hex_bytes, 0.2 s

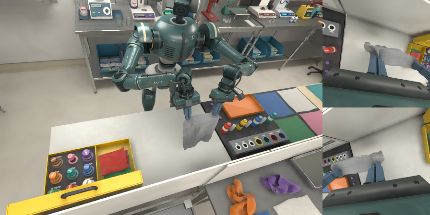R 206 622 459, 27 92 -27, -94 20 -26, 3. L 348 623 498, -8 93 -36, -95 -18 -26, 2. Base. Camera 961, 10 77 63, 99 -13 0

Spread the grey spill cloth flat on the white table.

800800800800800800F88800800800800800800F89800800800
